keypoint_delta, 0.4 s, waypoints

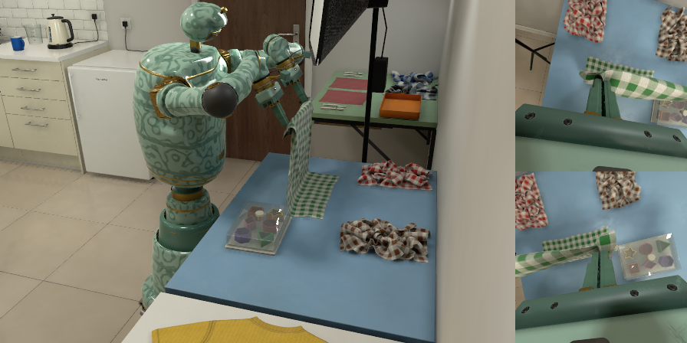R 74 536 1504, 46 88 -16, -31 -1 -95, 1. L 157 535 1750, 48 86 -16, -31 0 -95, 2. Base. Camera 1638, -1 43 90, 100 2 0

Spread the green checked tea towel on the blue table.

R493517503469514505472514513 L493517501473515516470515507 B500500500
